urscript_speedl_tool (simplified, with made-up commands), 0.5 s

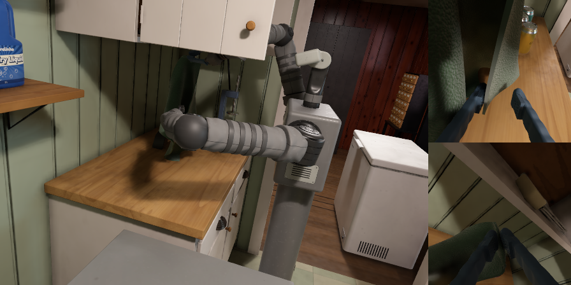R -85 75 1331, -73 24 64, 20 -82 54, 4. L -65 444 1294, 19 56 81, 97 1 -23, 40. Camera 579, 4 32 95, 99 -14 0

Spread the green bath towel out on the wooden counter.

right: speedl(in_tool([0.000, 0.000, 0.000, 0.00, 0.00, 0.00]), a=5)
right: rq_move(241)
left: speedl(in_tool([0.000, 0.000, 0.000, 0.00, 0.00, 0.00]), a=5)
left: rq_move(255)
